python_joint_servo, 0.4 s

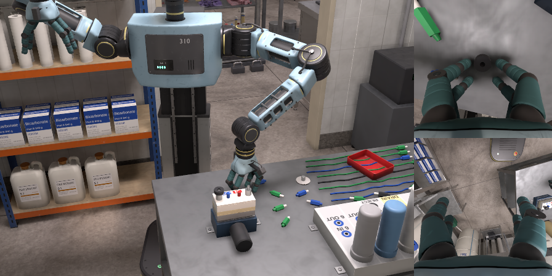R joints 167 58 -130 96 -51 116 123, 363 -330 490, 0 0 -100, 0 100 0, 112, tips 19 -66 131, 19 66 131, -19 66 131, -19 -66 131. L joints 91 55 -124 113 -104 60 9, 394 233 15, 0 0 -100, 60 -80 -1, 40, tips 19 29 131, 19 -28 131, -19 -26 131, -19 26 131. Torso joints 771. Base. Camera 1599 171 908, -86 -4 -50, -3 100 -2
right.servo_j([2.909, 1.015, -2.262, 1.677, -0.898, 2.019, 2.151])
right.gripper.move(0.112)
right.move_thumb(0.019, -0.066, 0.131)
right.move_index(0.019, 0.066, 0.131)
right.move_middle(-0.019, 0.066, 0.131)
right.move_ring(-0.019, -0.066, 0.131)
left.servo_j([1.587, 0.962, -2.163, 1.979, -1.815, 1.045, 0.157])
left.gripper.move(0.040)
left.move_thumb(0.019, 0.029, 0.131)
left.move_index(0.019, -0.028, 0.131)
left.move_middle(-0.019, -0.026, 0.131)
left.move_ring(-0.019, 0.026, 0.131)
torso.move(0.771)
base.move(0.000, 0.000, 0.000)

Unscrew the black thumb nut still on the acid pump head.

right.servo_j([2.911, 1.016, -2.262, 1.678, -0.897, 2.019, 2.152])
left.servo_j([1.655, 1.014, -2.154, 2.046, -1.788, 1.100, 0.011])
left.gripper.move(0.041)
left.move_thumb(0.019, 0.028, 0.131)
left.move_index(0.019, -0.029, 0.131)
left.move_middle(-0.019, -0.029, 0.131)
left.move_ring(-0.019, 0.030, 0.131)
